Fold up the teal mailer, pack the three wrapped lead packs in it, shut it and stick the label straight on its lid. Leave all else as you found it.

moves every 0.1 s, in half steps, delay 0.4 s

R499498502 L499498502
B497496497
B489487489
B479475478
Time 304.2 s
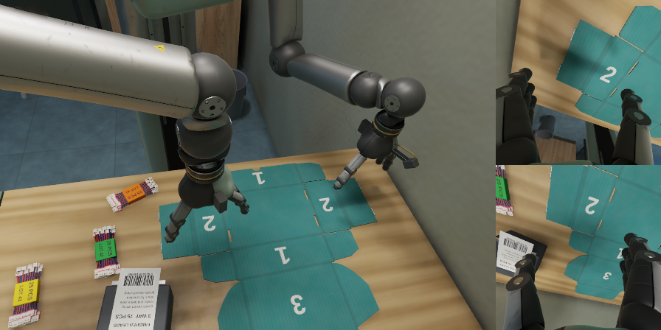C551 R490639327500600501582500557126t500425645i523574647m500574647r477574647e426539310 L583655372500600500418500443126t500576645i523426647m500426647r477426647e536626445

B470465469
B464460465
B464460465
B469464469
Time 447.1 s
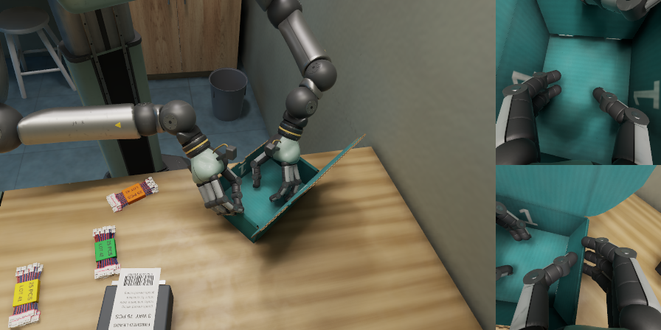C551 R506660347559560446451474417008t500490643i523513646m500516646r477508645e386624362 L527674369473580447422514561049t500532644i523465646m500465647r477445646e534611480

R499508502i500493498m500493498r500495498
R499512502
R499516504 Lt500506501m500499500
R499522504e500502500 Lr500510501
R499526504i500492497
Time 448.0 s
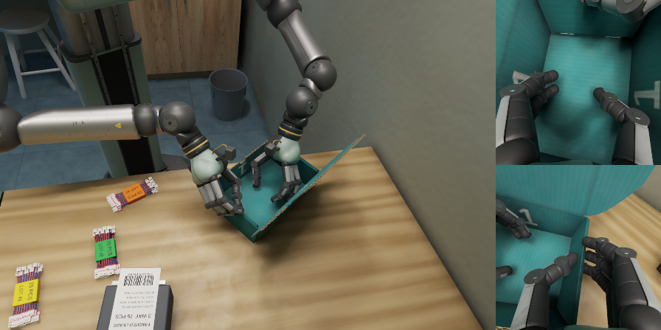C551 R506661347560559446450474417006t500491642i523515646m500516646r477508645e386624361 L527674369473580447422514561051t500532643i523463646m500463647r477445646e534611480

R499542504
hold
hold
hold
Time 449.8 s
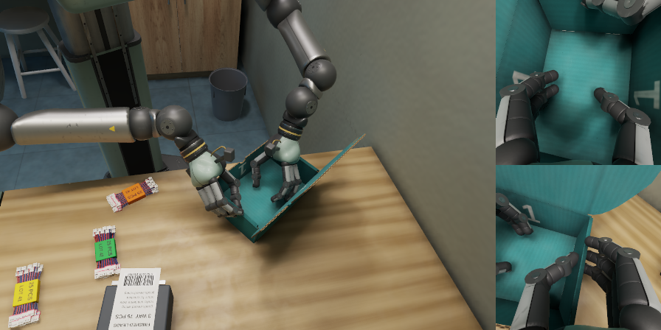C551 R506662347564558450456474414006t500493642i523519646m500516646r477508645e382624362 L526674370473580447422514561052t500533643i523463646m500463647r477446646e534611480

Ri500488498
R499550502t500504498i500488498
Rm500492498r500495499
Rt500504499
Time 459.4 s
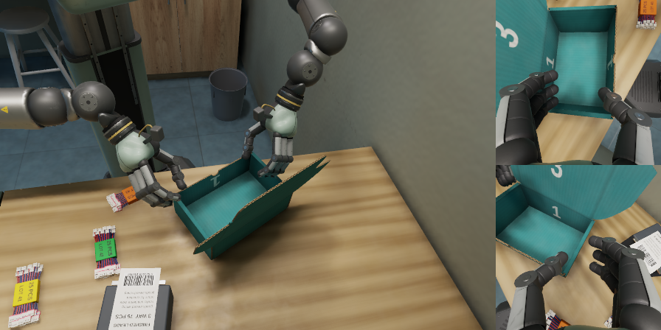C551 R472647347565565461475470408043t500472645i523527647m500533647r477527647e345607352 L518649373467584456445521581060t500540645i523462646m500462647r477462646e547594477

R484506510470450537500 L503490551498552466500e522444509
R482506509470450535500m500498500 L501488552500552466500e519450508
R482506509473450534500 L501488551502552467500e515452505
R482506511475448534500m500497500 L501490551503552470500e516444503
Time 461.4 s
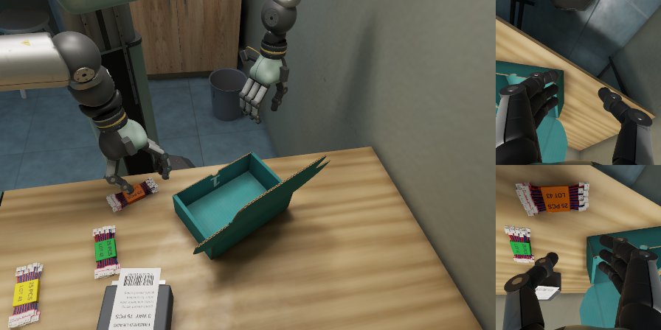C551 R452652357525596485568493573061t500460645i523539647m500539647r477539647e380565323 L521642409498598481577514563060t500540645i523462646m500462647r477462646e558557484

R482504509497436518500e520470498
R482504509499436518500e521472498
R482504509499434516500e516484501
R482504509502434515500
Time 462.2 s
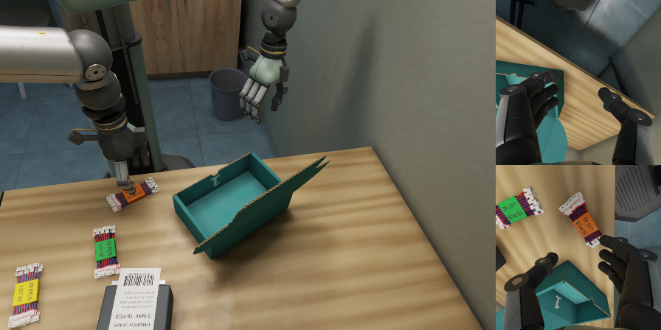C551 R445654361507600496477505597061t500460645i523539647m500539647r477539647e387556322 L521642409498598481576514563060t500540645i523462646m500462647r477462646e558557484

R493500502501484504500
hold
hold
R499500502
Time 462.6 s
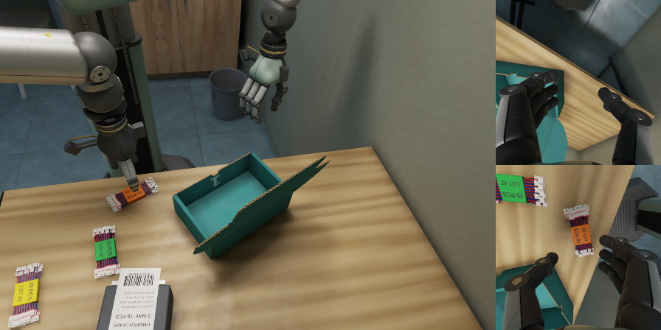C551 R442655362500600500447500585061t500460645i523539647m500539647r477539647e389555322 L521642409498598481576514563060t500540645i523462646m500462647r477462646e558557484

hold
R497498503
R494498505
hold
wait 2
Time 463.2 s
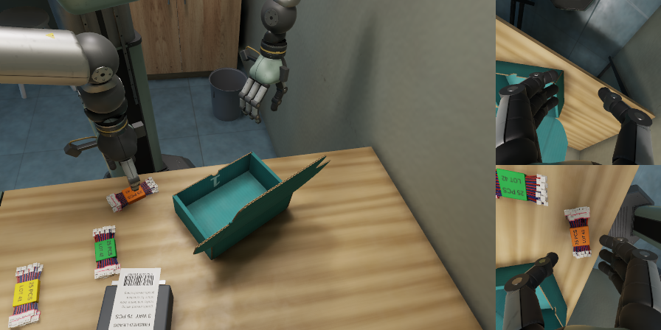C551 R442655362499600500445500584061t500460645i523539647m500539647r477539647e389555322 L521642409498598481576514563060t500540645i523462646m500462647r477462646e558557484

R497522503500498500500m500499500
R495544503500494500500t500501500i500499500r500499500
R492552504500492500500
R492550504501494498500t500502500i500498500m500498500r500498500e503528505
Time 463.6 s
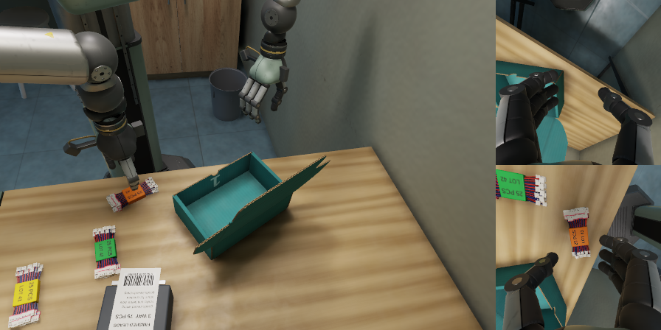C551 R442655363499600500445500584061t500460645i523539647m500539647r477539647e389555322 L521642409498598481576514563060t500540645i523462646m500462647r477462646e558557484

R495546503i500499500m500499500r500499500
R497538501498498499500t500505500i500497500m500497500r500497500
R497536501t500503500r500497500
R497534501500500500500i500499500r500498500
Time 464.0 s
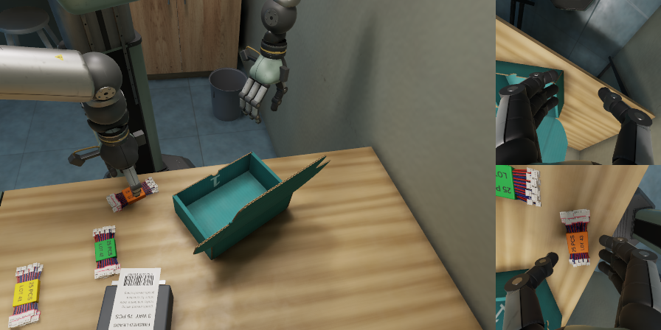C551 R441666363499600500441499581060t500460645i523538647m500538647r477538647e390562323 L521642409498598481576514563060t500540645i523462646m500462647r477462646e558557484

R497520501t500506499i500496499m500496499r500496499
Rt500501500i500499500m500499500r500499500
Ri500499500m500499500
Rt500501500i500499500m500499500r500499500
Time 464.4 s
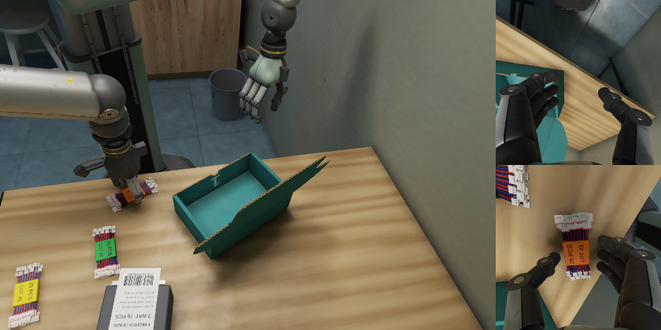C551 R441674363499600500441499581055t500463645i523536647m500536647r477535647e391567324 L521642409498598481576514563060t500540645i523462646m500462647r477462646e558557484

Ri500499500m500499500r500499500
Rt500505500i500498500m500498500r500497500
Rt500501500i500498500m500498500r500498500
Rt500503500i500498500m500498500r500498500
Rt500501500i500499500
Rt500501500m500499500
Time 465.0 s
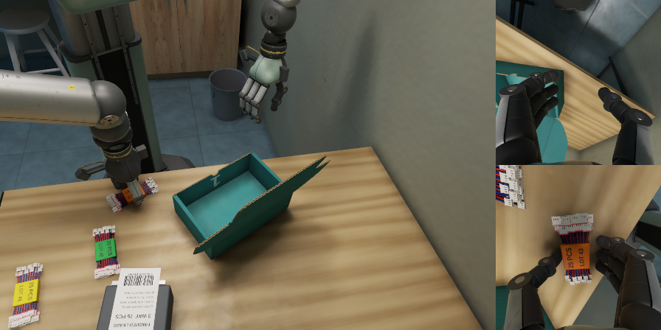C551 R441675363499600500441499581050t500466645i523534646m500534646r477533647e391567324 L521642409498598481576514563060t500540645i523462646m500462647r477462646e558557484

Rt500504500i500498500m500498500r500498500
Rt500501500i500499500m500499500
Rt500503500i500496500m500496500r500496500
Ri500499500m500499500r500499500
Rt500506499i500497500m500497500r500497500
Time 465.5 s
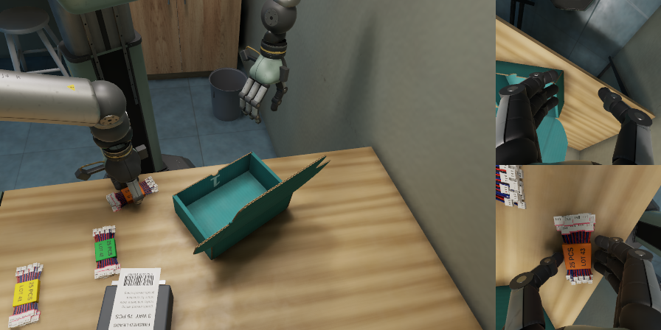C551 R441675363499600500441499581045t500469645i523532646m500532647r477531647e391567324 L521642409498598481576514563060t500540645i523462646m500462647r477462646e558557484

Rt500510497i500496499m500496499r500496499
Rt500511497i500495499r500495499
Ri500493499m500495499r500493499
Rt500510498
hold
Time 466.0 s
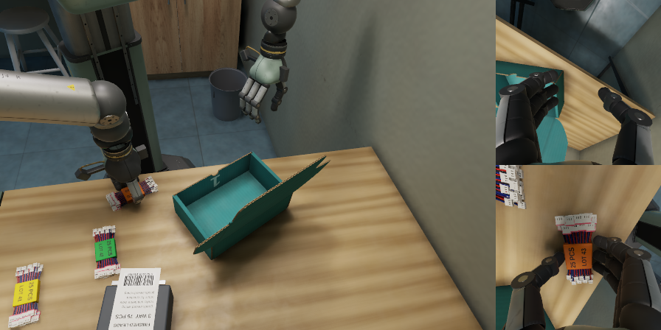C551 R441675363499600500441499581040t500471645i523530647m500529647r477529647e391567324 L521642409498598481576514563060t500540645i523462646m500462647r477462646e558557484

hold
hold
hold
hold
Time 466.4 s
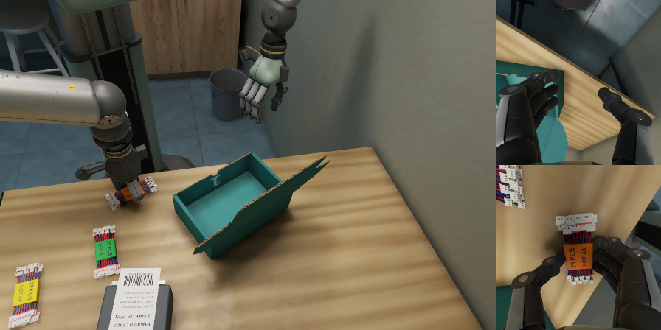C551 R441675363499600500441499581038t500472644i523530646m500528646r477528647e391567324 L521642409498598481576514563060t500540645i523462646m500462647r477462646e558557484

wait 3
R498484499
R498470499
R498462499
R499458502
R500434500
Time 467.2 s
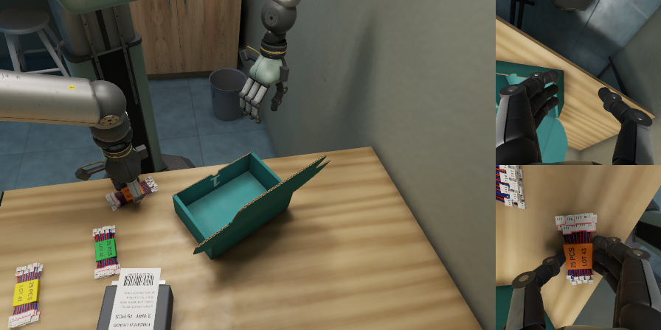C551 R440674363499600500441499581038t500472645i523529647m500528646r477528647e390567324 L521642409498598481576514563060t500540645i523462646m500462647r477462646e558557484

R504412495500504500500e494438492
R515412471500520500500
R527432448500538500500e490442497 Le501500498
R538458424500548500500e498448499
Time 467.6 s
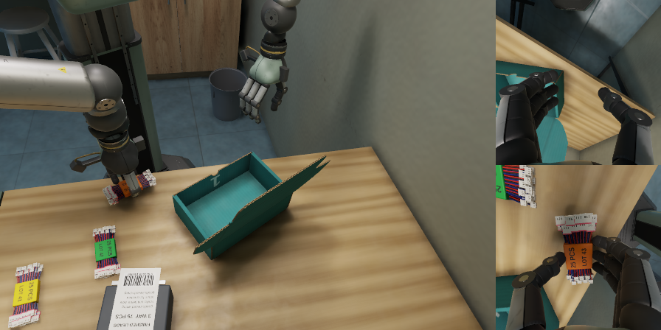C551 R440664363499600500441500581038t500472645i523529647m500528646r477528647e389561323 L521642409498598481576514563060t500540645i523462646m500462647r477462646e558557484

R546478412500550500500
R549488408500548500500
R550490413500548500500
R561490425498550499500
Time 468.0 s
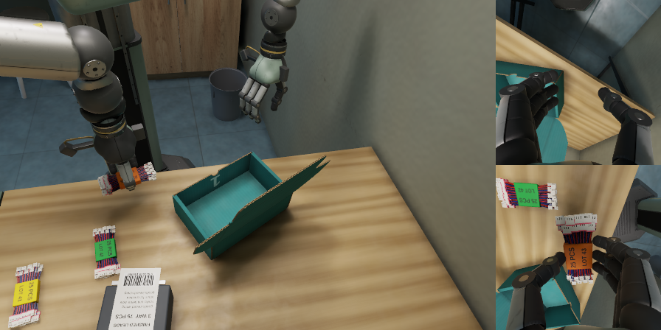C551 R445649355500600500458500591038t500472645i523529647m500528646r477528647e387550322 L521642409498598481576514563060t500540645i523462646m500462647r477462646e558557484

R573494447498550499500e564502511
R585500489498550499500e586488518
R589504530498548499500e595496525
R586508554498548499500e590514528
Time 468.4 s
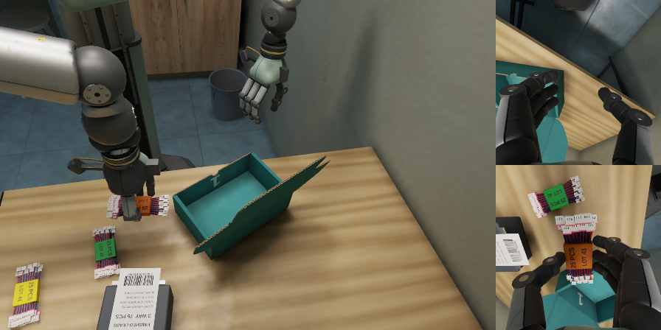C551 R458646333500600501499499600038t500472645i523529647m500528646r477528647e392547322 L521642409498598481576514563060t500540645i523462646m500462647r477462646e558556484

R579514564500548500500e585524530
R579510568501550498500e588512542
R577510568501550498500e587508550
R578510566500550500500
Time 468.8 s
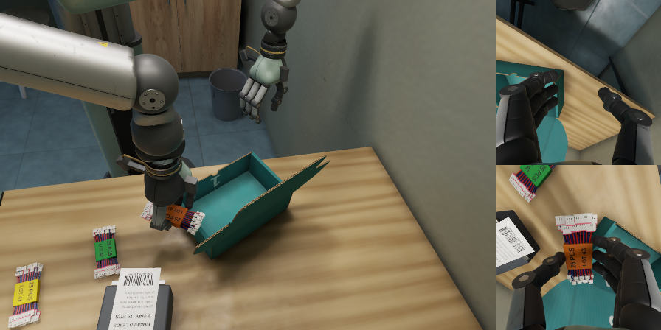C551 R477648336499600500536500593038t500472645i523529647m500528646r477528647e411547327 L521642409498598481576514563060t500540645i523462646m500462647r477462646e558557484

R577510563500546500500
R570512559499530497500e573514556
R560508550499512497500e562498557
R545504539e550500547
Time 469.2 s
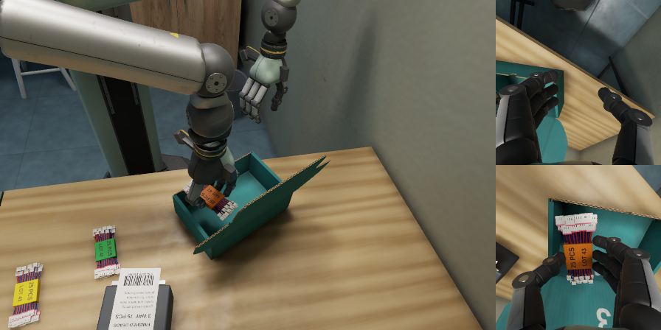C551 R495650350499600500568500574038t500472645i523529647m500528646r477528647e430550337 L521642409498598480576514563060t500540645i523462646m500462647r477462646e558557484

R530502526
R511500512
hold
hold
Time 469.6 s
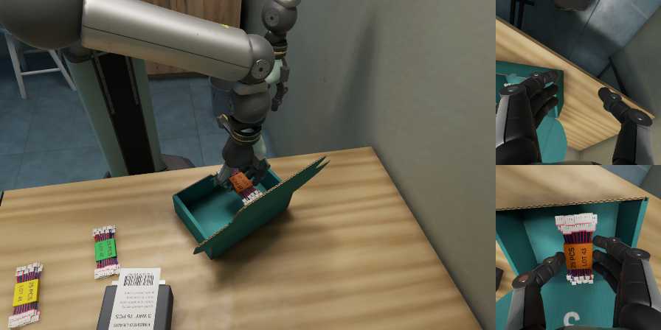C551 R509652361499600500577501563038t500472645i523529647m500528646r477528647e443552348 L521642409498598480576514563060t500540645i523462646m500462647r477462646e558557484

R497498501
R497504501
R499530497
R500556494
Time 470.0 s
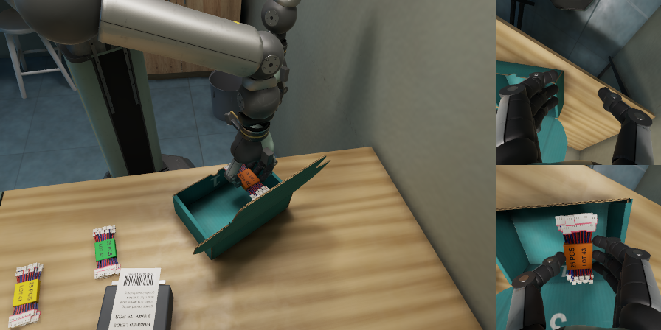C551 R511653362500600500577500563038t500472645i523529647m500528646r477528647e445552350 L521642409498598481576514563060t500540645i523462646m500462647r477462646e558557484

R502570494
R500566494
R499550497
R496532499
